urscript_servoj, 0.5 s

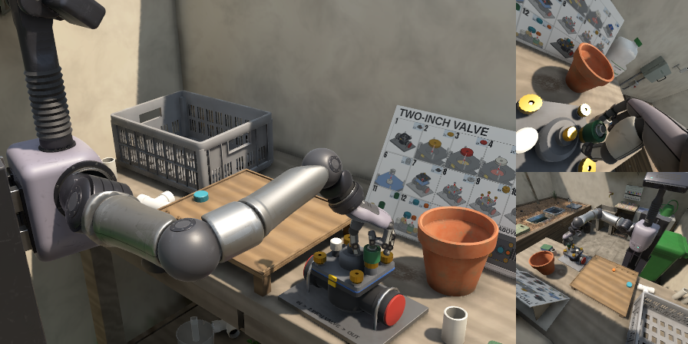R joints 150 82 36 103 69 72 -126, 490 -414 151, -1 0 -100, 84 -54 -1, 26, tips 13 13 104, 13 66 105, 6 36 59, -8 33 52. Torso joints 773. Base. Camera -179 -1133 768, 47 78 -42, 85 -53 -4
servoj([2.6241, 1.4358, 0.6330, 1.8057, 1.2011, 1.2562, -2.1916])
rq_move(173)
set_thumb([0.013, 0.013, 0.104])
set_index([0.013, 0.066, 0.105])
set_middle([0.006, 0.036, 0.059])
set_ring([-0.008, 0.033, 0.052])
set_torso([0.773])
set_base([0.000, 0.000, 0.0000])

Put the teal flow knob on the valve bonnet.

servoj([2.6513, 1.4170, 0.6537, 1.7893, 1.2353, 1.2929, -2.2150])
rq_move(170)
set_middle([0.005, 0.037, 0.062])
set_ring([-0.008, 0.034, 0.055])
